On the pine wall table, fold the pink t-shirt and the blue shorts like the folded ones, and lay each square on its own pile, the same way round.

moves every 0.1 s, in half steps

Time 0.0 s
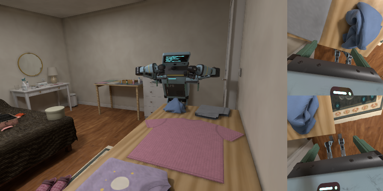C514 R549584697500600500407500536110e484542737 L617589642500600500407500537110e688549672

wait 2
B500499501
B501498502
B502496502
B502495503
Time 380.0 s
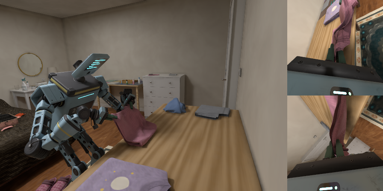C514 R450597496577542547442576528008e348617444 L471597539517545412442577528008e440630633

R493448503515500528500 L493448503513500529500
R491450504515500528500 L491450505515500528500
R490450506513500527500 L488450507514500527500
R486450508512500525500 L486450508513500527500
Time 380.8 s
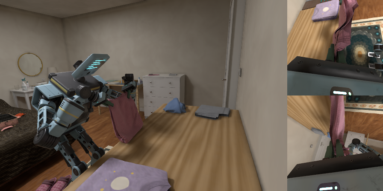C514 R443575499557559557418541539008e367600440 L464575542495564423418541540008e460605624

R471458513514500525500 L470458516512500525500e526440512
R469466514512500525500 L469464514512500525500e521446516
R468472517511500524500 L467472515512500525500e516452520
R468480517510500522500 L468480517511500524500e511460524
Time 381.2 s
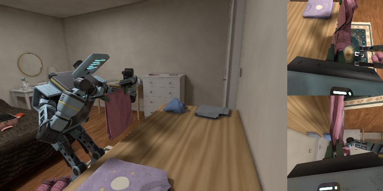C514 R436568502546563563412522542008e371593439 L457567545482568429412521543008e465593628

R468486517509500518500 L468486517507500519500e506468528
R468490517508500514500 L468490517505500513500e504472533
R466494517506500510500 L466494517504500511500e503472535
R464494518505500509500 L466494517504500511500e501476532
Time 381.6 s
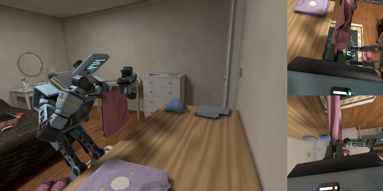C514 R429565506539564566410509544008e371591439 L450565549475569432410509543008e466587635

R464494518505500509500 L464494518504500509500e500484522
R466494517504500509500 L464494518504502509500e499486520
R466496517503498507500 L464496518503502507500e497470537
R464496518505498507500 L466496517505500507500e495450560
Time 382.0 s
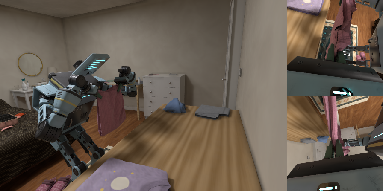C514 R422564510535565568410503544008e370590438 L442564552470569435410503544008e466582641

R464498518505500507500 L466496517504500509500e490442564
R465498515503500507500 L466496517504500509500e486442559
R467498515503500507500 L470498516503500507500e485452551
R470498516505500507500 L470498516502500506500e484456542
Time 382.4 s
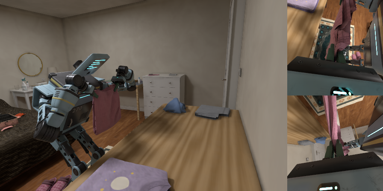C514 R414564513532564570410497544008e369590437 L435564556467570436410497543008e464570653

R472498515504500505500 L472500515502500506500e484462536
R473498513502498506500 L473498514502500506500e485468529
R475500512502498506500 L475500512502500506500e488476524
R480500510501500504500 L480500510502500506500e488476520
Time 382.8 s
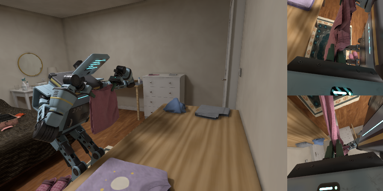C514 R408564516529564571410492543008e368590437 L429564559464569437410492543008e460563660

R488500507 L488498507
R496500501501500502500
L500500500
hold
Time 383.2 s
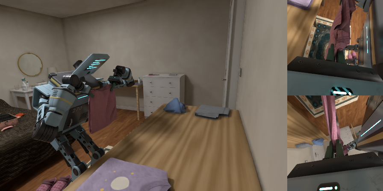C514 R407564517528564571410491543008e368590436 L428563560463569438410491543008e459561662

hold
hold
hold
hold
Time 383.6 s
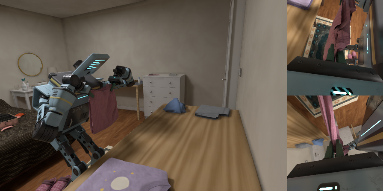C514 R407564517528564571410491543008e368590436 L428563560463569438410491543008e460561661

L497498499
hold
L500500500
hold
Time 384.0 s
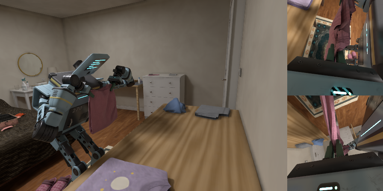C514 R407564517528564571410491543008e368590436 L427563560463569438410491543008e460561661

hold
hold
hold
hold
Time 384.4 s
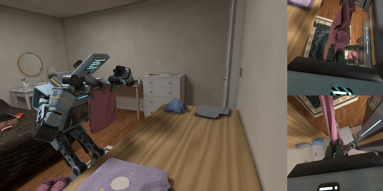C514 R407564517528564571410491543008e368590436 L428563560463569438410491543008e460561661

hold
hold
hold
hold
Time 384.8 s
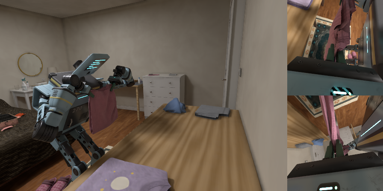C514 R407564517528564571410491543008e368590436 L428563560463569438410491543008e460561661

hold
hold
hold
B501499500
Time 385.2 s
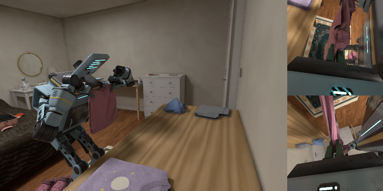C514 R407564517528564571410491543008e368590436 L428563560463569438410491543008e460561661

B502497500
B503494500
B505490500
B506487500
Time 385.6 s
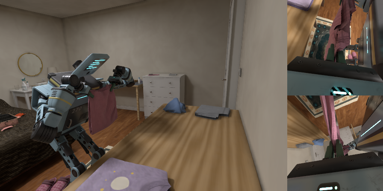C514 R407564513528564571410491543008e368590434 L428563556463569438410491543008e460561659

B508485500
B509482500
R500500500 B510479500
B511477500
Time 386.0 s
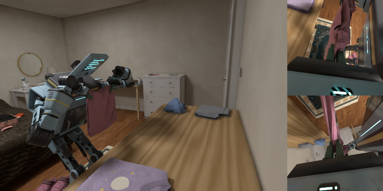C514 R407564504528564571410491543008e368590425 L428563547463569438410491543008e460561650

B513474500
B514472500
B515470500
B516468500
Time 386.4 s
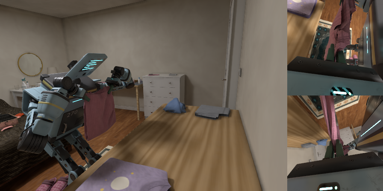C514 R407564490528564571410491543008e368590412 L428563533463569438410491543008e460561637

B517466500
B518465500
B518464500
B519462500
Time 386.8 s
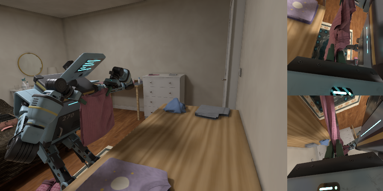C514 R408564473528564571410491543008e369590395 L429563516463569438410491543008e461561620

B519461500
B519461500
B520461500
B520460501
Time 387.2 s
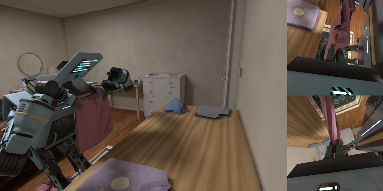C514 R408564454528564571410491543008e369590376 L429563497463569438410491543008e461561601

B520460501
B520460500
B519461500
B519462500
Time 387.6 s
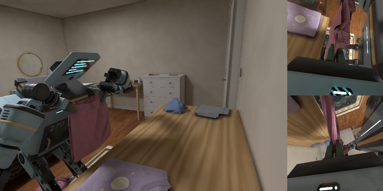C514 R408564435528564571410491543008e369590357 L429563478463569438410491543008e461561582

B519463500
B518464500
B517465500
B516467500
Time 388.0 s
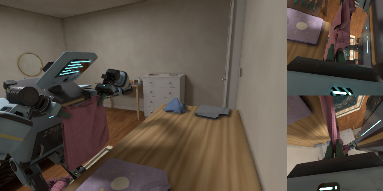C514 R409564418528564571410491543008e370590339 L430563461463569438410491543008e461561564

B516469500
B515470500
B514472500
B512475500
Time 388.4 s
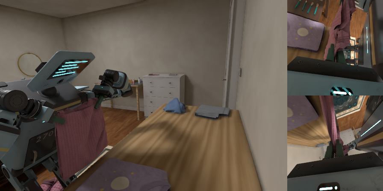C514 R409564403528564572410491543008e370590325 L430563446463569438410491543008e462561550

B511478500
B510480500
B509483500
B507486500
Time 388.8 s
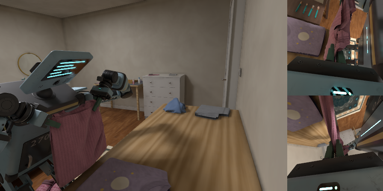C514 R409564394528564572410491543008e370590315 L430563437463569438410491543008e462561540

B506489500
B504491500
B503494500
hold
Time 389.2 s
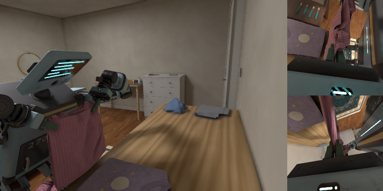C514 R409564390528564572410491543008e370590310 L430563433463569438410491543008e462561535

hold
hold
hold
hold
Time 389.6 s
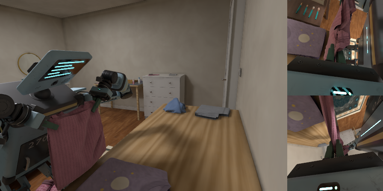C514 R409564391528564571410491543008e371590310 L430563434463569438410491543008e462561535

hold
hold
hold
hold
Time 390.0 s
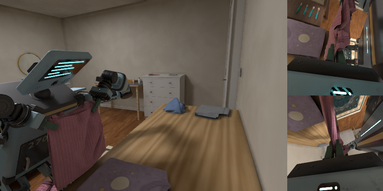C514 R409564391528564571410491543008e371590310 L430563434463569438410491543008e462561535

hold
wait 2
R497494499500498500500e502500499 L494494500e495482508
R496490500e504494500 L490490502500498500500e487464516
R493486498500496500500 L486486503500496500500e481454522
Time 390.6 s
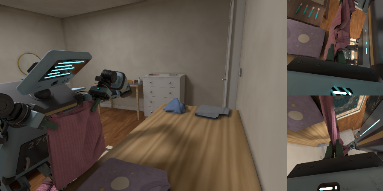C514 R409563391527564572410491542008e371589310 L429562434464569438410491543008e461557537

R491484499500494500500 L484484504500494500500e478452521
R493484498 L484484502500494500500e479456519
R495486498500496500500 L487486501e483464513
R497492499 L494492500e490480508
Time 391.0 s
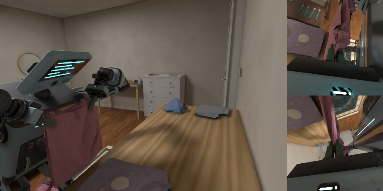C514 R407559390525564572408491539008e372587310 L426559434466569436408492539008e457548541

hold
hold
hold
hold
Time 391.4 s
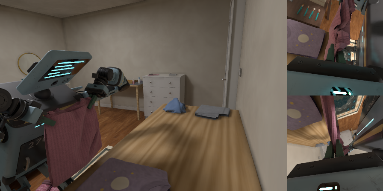C514 R407559390524564573408491539008e373587310 L426559434466569436408491539008e456547541

B504500500
B517500500
L504500499501498502500 B532500500
B544500500
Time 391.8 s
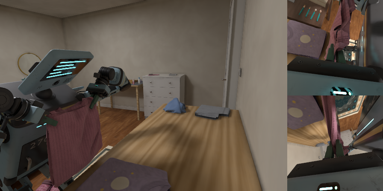C514 R412559388525564572408492539008e378587308 L431559432467569436408492539008e462547538

B546500500
B539500500
B523500500
hold
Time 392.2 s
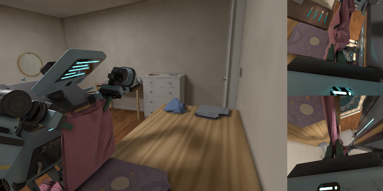C514 R429560380524564573408491539008e393587301 L448559424466569436408490539008e477547531

hold
hold
R500500500
L504502499
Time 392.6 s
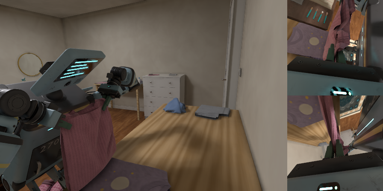C514 R427559381525564573408491539008e393587301 L446559425466569436408491539008e477547531

hold
hold
hold
hold
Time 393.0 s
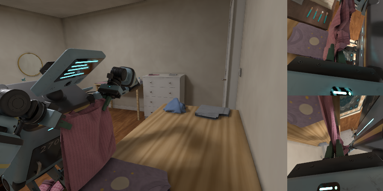C514 R428559381525564573408491539008e393587301 L446559425466569436408491539008e477547531

hold
hold
hold
hold
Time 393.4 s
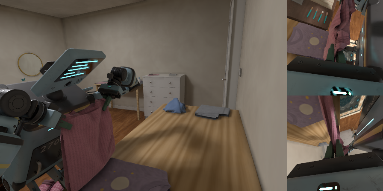C514 R428559381525564573408491539008e393587301 L446559425466569436408491539008e477547531

hold
hold
hold
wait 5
R500504500 L500504500
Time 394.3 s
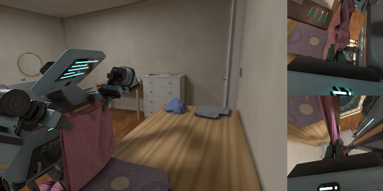C514 R428559381525564573408491539008e393587301 L446559425466569436408491539008e477547531

R502508499501500502500 L502508499501500502500
R504512499501500504500 L504512499501500504500
R506516498501500504500 L507516497501500504500
R509518496503500503500 L509518496502500506500
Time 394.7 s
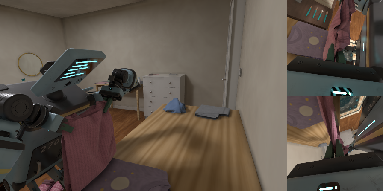C514 R429562380523564573408489539008e392589301 L447562424465569437408489539008e477548531

R513520495504500505500 L513520495503500507500
R522520490504500511500 L522520491504500509500
R529522487505500513500 L532522488505500513500
R537524484506500515500 L535524485506500515500
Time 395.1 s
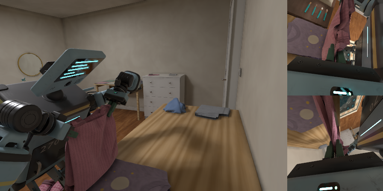C514 R434567378518563576410480538008e391593302 L453567422459568439410480538008e479551530

R538528481506500515500 L538528483506500515500
R538530481506500515500 L538530483506500515500
R537532484505502513500 L537532484508500514500
R537534484505502513500 L537534484508500514500
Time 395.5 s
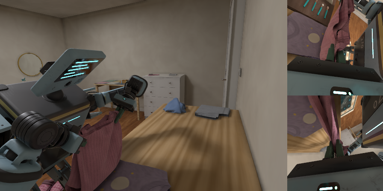C514 R442573374512561578413469537008e392597304 L461573418452566443413469537008e482556525

R535536485505500513500 L534534483505500513500
R533534485506500510500 L531534486504498511500
R529530487504500511500 L529532487504498511500
R523526487504500509500 L525526488504500509500
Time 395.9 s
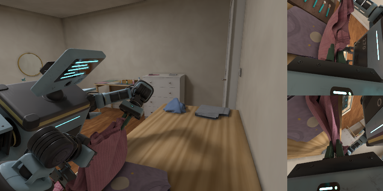C514 R449580371506559581416460536008e393600306 L468580415446563444416460536008e485560521

R520522490503500507500 L520522490503500507500
R510514494 L511514496
R504504499
hold
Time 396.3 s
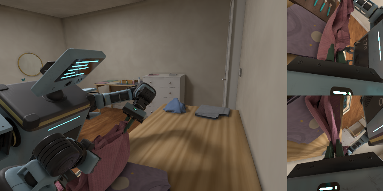C514 R451583370505558581417458535008e393602307 L470583414445563445417458535008e486561519

hold
hold
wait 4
R516520492502500506500 L516518492503500507500
R532538483505500513500 L532538483505500513500
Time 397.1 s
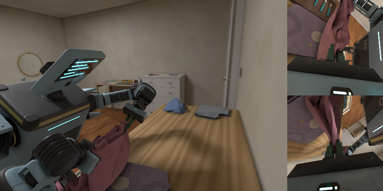C514 R452584370504558581417457535008e393602307 L471584414444562445417456535008e486562518

R542548480506500515500 L540548480508500514500
R540546482506500515500 L540544482508500514500
R537542484506502515500 L537542484506500515500
R537540484505502513500 L537540484506500515500
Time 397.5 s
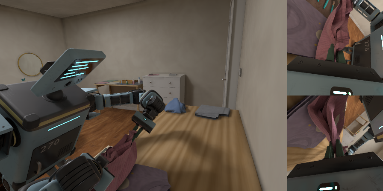C514 R461594366498554584423445533008e396604310 L479594410437558448423446533008e489567511

R536540482504500511500 L537540484505500513500
R537540484504500511500 L536538482504500511500e509514462
R535538485504500511500 L535538485504500511500
R535536485504500511500 L535536485506500510500
